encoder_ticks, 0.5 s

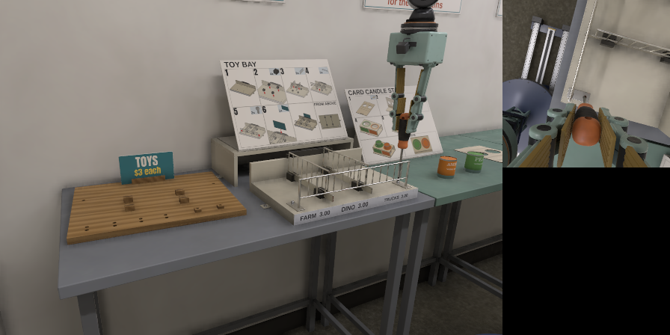R joints 47 11 136 0 32 -55, 348 -340 213, 1 -1 -100, 13 -99 1, 31. Torso joints 126. Base. Camera 1182 392 411, -41 -86 -31, -90 43 0
2583,2177,3595,2050,2415,1427,31,126,0,0,2048

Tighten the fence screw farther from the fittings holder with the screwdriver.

2587,2180,3593,2051,2420,1957,22,126,0,0,2048
